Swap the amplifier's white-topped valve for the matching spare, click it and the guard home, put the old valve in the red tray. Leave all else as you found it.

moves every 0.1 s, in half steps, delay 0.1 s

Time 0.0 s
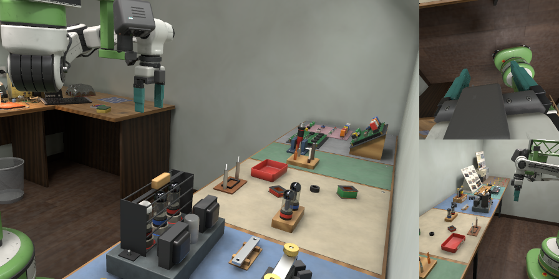C516 R456554513500600500458500409094e384506553

hold
R500494500
R500480500e500482500
R500464500e500464500
R500452500e500454500
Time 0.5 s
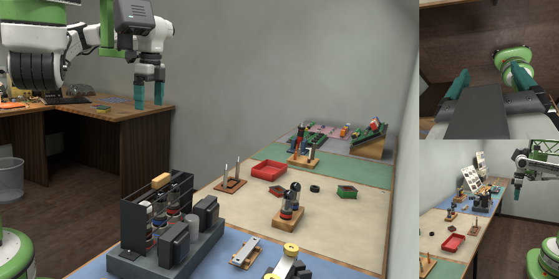C516 R456551513500600500458500409094e384504553

R500450500e500454500
R500452500e500454500
R500462500e500458500
R500480500e500474500
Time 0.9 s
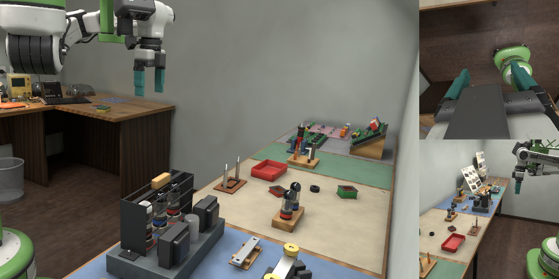C516 R456540513500600500458500409094e384492553

hold
hold
hold
hold
hold
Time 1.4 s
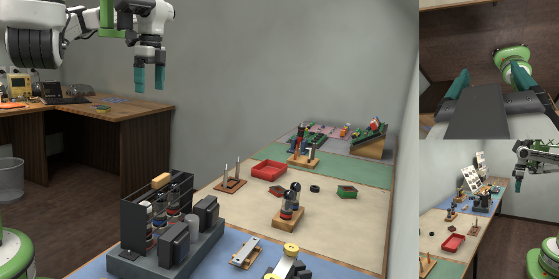C516 R456540513500600500458500409094e384491553

B500502501
B500508503
R500500500 B499516505
B498523508
B498529510
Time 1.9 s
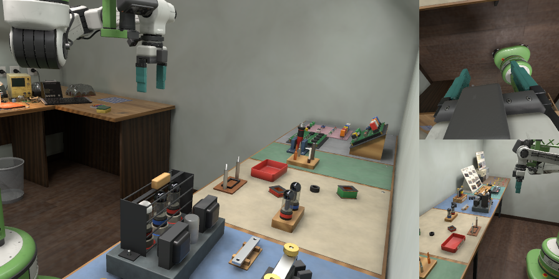C516 R457540519500600500460501409094e386491561

B498534512
B498539514
B497543515
B496546516
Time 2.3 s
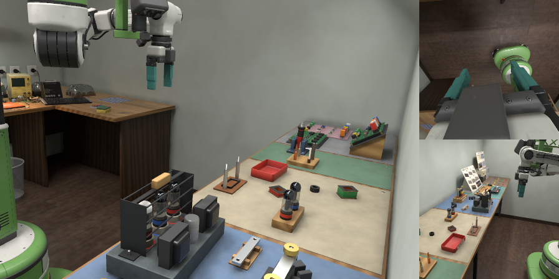C516 R461540536500600500463500407094e388491574

B496548517
B497548517
B497548517
B497546517
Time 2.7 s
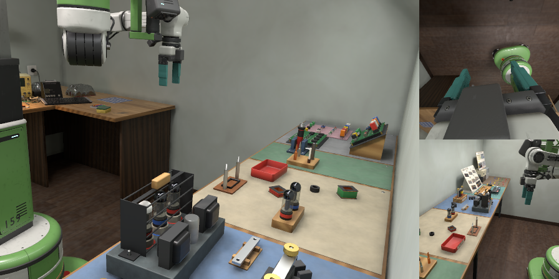C516 R467540567500600500468500405094e392491603

B497543515
B497539514
B498535512
B498530510
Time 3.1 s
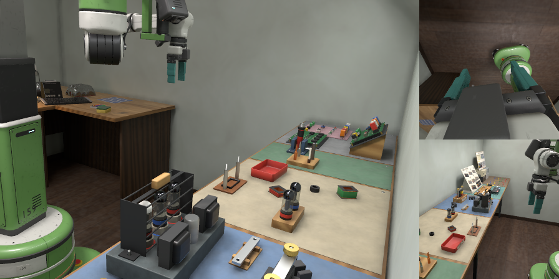C516 R469540589500600500472500404094e393491619

B499523508
B499516506
B499508503
hold
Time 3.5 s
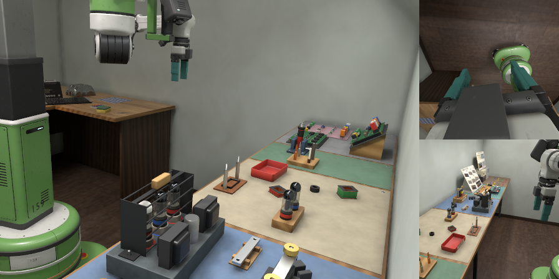C516 R471540603500600500475500403094e393491631

hold
hold
hold
hold
Re501506502
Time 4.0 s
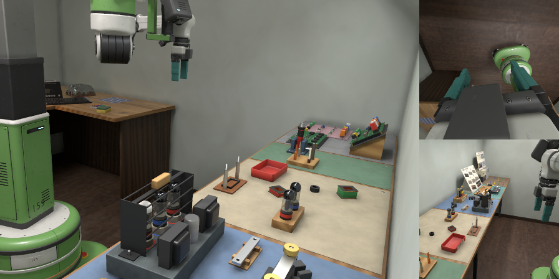C516 R471540604500600500475500403094e393491631

Re508526507
Re510540510
R500500500500500500460e514544509
R508506497500502500460e518524507
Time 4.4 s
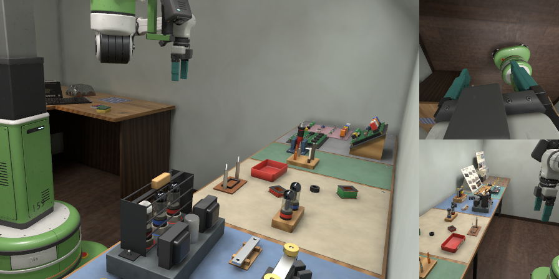C516 R471540603500600500475500403094e394496632

R520516490500506500460e525504506
R540534480500514500500e548506511
R562552469500520500500e578522517
R582564456500526500460e603528518
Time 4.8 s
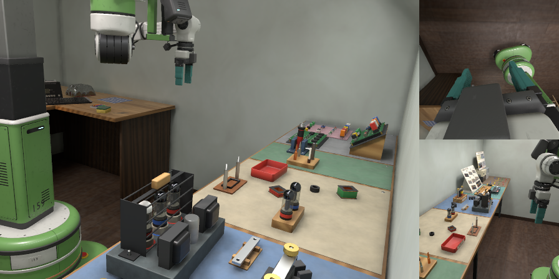C516 R479547600500600500466500406078e406501635

R591568444500530500460
R594562432500532500460
R594552419499532498468
R590542410500534497500e641548475
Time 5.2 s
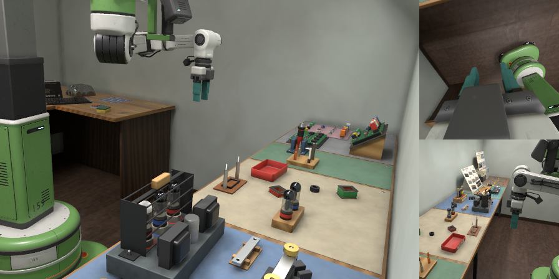C516 R499560585500600500445500416042e434508636

R587532402502534499500e643576461
R578522394500532500500e638576447
R571516387499532498500e629544436
R561508382499532498500
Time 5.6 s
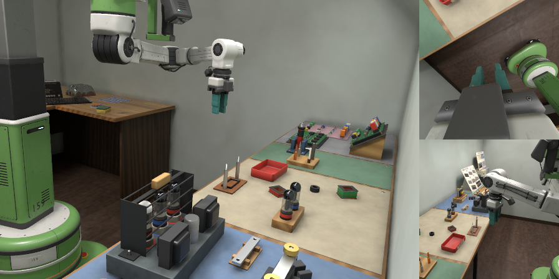C516 R516566563500600500426500432028e463521625

R555502376500532500500
R544496372500532500500
R536494371500532497500e598486411
R525492369499530498500e589484406
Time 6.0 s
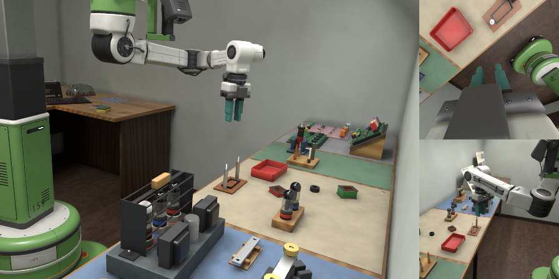C516 R526565536500600501412500452028e487520607

R516492368499528498500e580486403
R507492365499528498500e572488396
R499492366499530498500e564476395
R491492367500528500500e556476388
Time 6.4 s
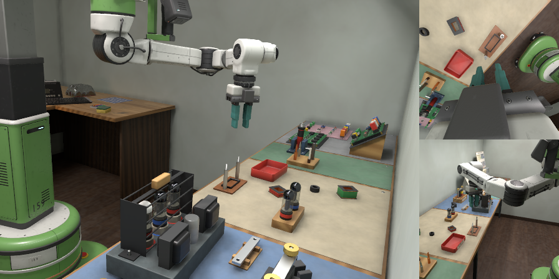C516 R528564511500600500405500469028e499517591

R482492369500528500500e546484388
R472494369498528501500e537494385
R463496370497526500500e528496384
R457496372499526498500e520496383
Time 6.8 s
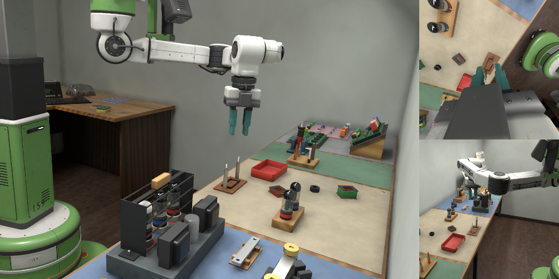C516 R522563479500600500400500492028e511513560

R449496376499526498500e512494386
R442498379500526500500e504492382
R435502384500526500500e497494385
R428498387500526500500
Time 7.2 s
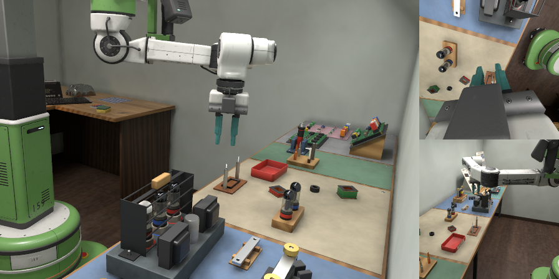C516 R510562453500600501401500511028e512512535

R421498392497524500500
R416498395497524500500
R412500403500524500500e468496397
R415500414500522500500e465492406
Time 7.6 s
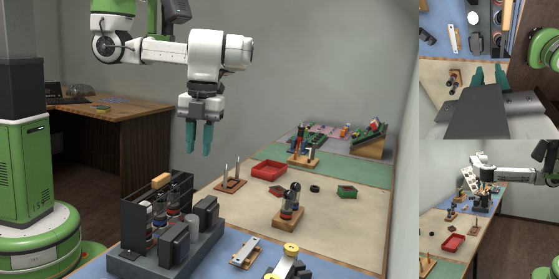C516 R495562433500600500404500527028e509512517

R424500429500518500500e466494421
R443500448500514500500e471500442
R461498464497510500500e481500464
R478498481497506500500e489498478
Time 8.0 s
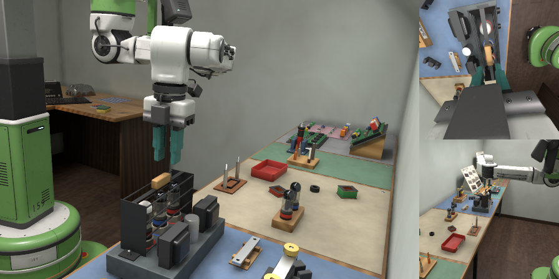C516 R481562419500600501408500539028e501511499

R491500492
hold
hold
hold
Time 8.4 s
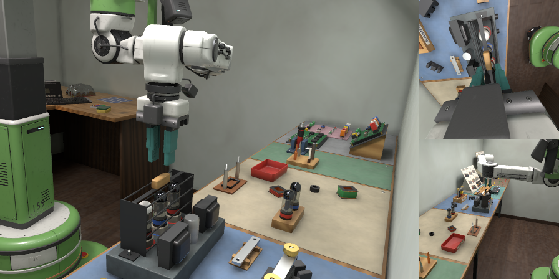C516 R479562417500600500409500541028e500511497

R500502500
R500512497
R500524493
R500540493500502500500
R501548494
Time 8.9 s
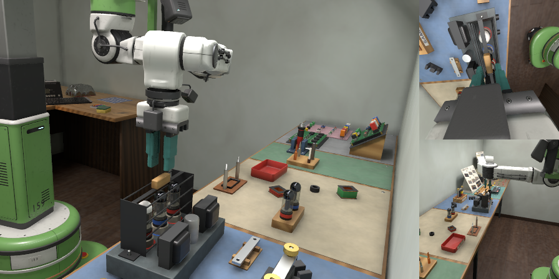C516 R479567416500600500409500541028e499514496

R500544497
R500530500
R498514501
hold
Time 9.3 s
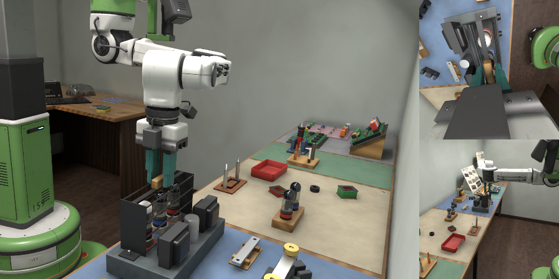C516 R479574416500600500409500541028e499518496

R500500500
hold
hold
hold
R500498500500500500472
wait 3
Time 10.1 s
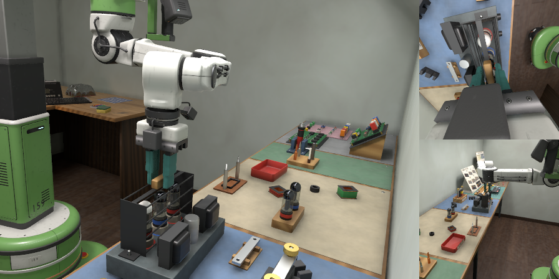C516 R479574416500600500409500541021e499518496

hold
hold
R498494501
R498482501e500486497
R500468500e502476499
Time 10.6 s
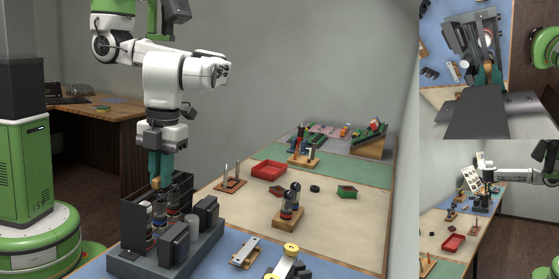C516 R479574416500600500409500541015e499518496

R500450500
R500438500
R500412500
R507400510500490500500
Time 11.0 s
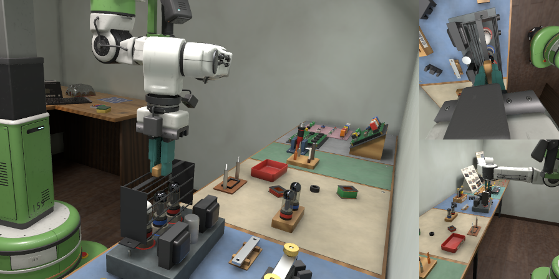C516 R479566416500600500409500541015e499513496

R523404528500472500500e512446523
R540430550500452500500e524460545
R552468566500434500500e533484568
R559496576501426502500e536504578
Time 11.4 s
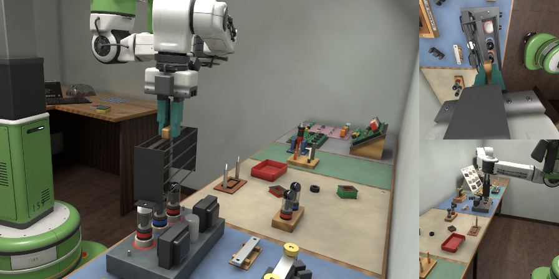C516 R485546423500600500401500516015e504503505

R562504579501424502500e533508585
R562506579502422499500e528506584
R562506579502422499500e523506580
R562504576500422500500e518502581
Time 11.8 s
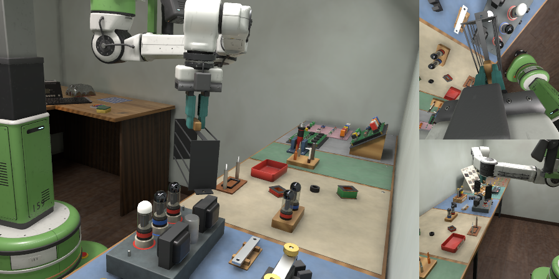C516 R498548440500600500408500460015e510504522

R562504576500422500500
R562504579501422502500
R562504579501424502500
R562508579502424499500e503506578
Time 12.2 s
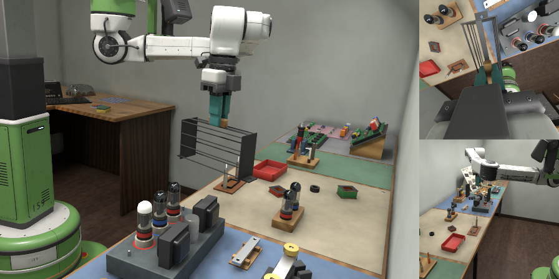C516 R511549456499600500446500416015e513506540

R560514577502422499500e500506573
R556538571500428500500e499518568
R548576561500440500500e494544559
R533598540500460500500e493558540
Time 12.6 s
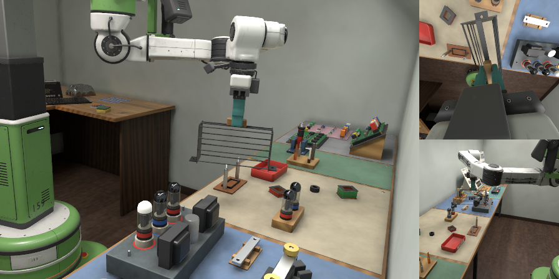C516 R524556472500600500497500400015e512511555

R514612519500480500500e493564520
R504602505e494556505
R498582501e494546499
R498556501e496530498
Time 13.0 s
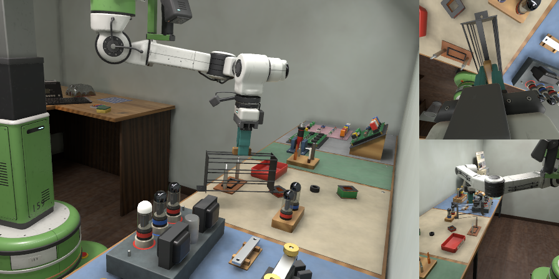C516 R527579476500600500511500401015e511523557

R498540501e498518497
R500520500
hold
hold
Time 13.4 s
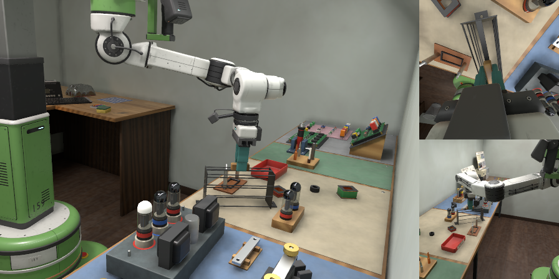C516 R527586476500600500511500401015e510526557

R500502500501500502513
hold
hold
hold
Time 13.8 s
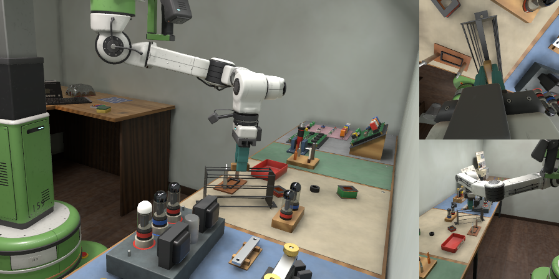C516 R527586476500600500511500401017e510526557

hold
R497500500500500500500
hold
hold
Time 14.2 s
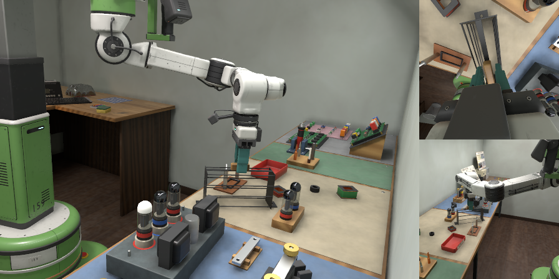C516 R527586476500600500511500401028e510526557

hold
R500482500500500500512
R499464498
R490440487501502494500
R477430472502506489500
